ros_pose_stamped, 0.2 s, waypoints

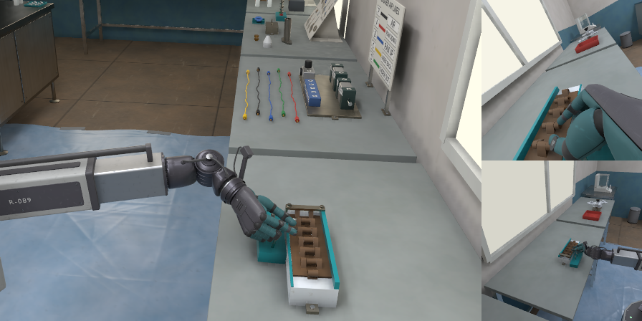R 434 -682 955, 44 -79 -42, -88 -47 -4, 6, tips 15 30 122, 15 64 123, 6 39 92, -8 31 78, -18 32 71. Base. Camera -461 -1048 1583, 78 44 -44, 50 -86 4
pose: {position: {x: 0.4343, y: -0.6817, z: 0.9552}, orientation: {x: 0.718, y: -0.443, z: 0.468, w: 0.262}}
gripper: {position: 0.0064}
thumb: {thumb_x: 0.0152, thumb_y: 0.0302, thumb_z: 0.1225}
index: {index_x: 0.0154, index_y: 0.0643, index_z: 0.1225}
middle: {middle_x: 0.0064, middle_y: 0.0389, middle_z: 0.0923}
ring: {ring_x: -0.0084, ring_y: 0.0312, ring_z: 0.0781}
little: {little_x: -0.0184, little_y: 0.0322, little_z: 0.0707}
base: {forward: 0.0000, left: 0.0000, turn_left: 0.000}

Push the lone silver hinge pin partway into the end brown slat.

pose: {position: {x: 0.4283, y: -0.6702, z: 0.9554}, orientation: {x: 0.717, y: -0.443, z: 0.469, w: 0.263}}
gripper: {position: 0.0058}
thumb: {thumb_x: 0.0144, thumb_y: 0.0300, thumb_z: 0.1225}
index: {index_x: 0.0153, index_y: 0.0643, index_z: 0.1226}
middle: {middle_x: 0.0063, middle_y: 0.0366, middle_z: 0.0870}
ring: {ring_x: -0.0086, ring_y: 0.0315, ring_z: 0.0771}
little: {little_x: -0.0178, little_y: 0.0324, little_z: 0.0706}
base: {forward: -0.0001, left: 0.0007, turn_left: 0.000}
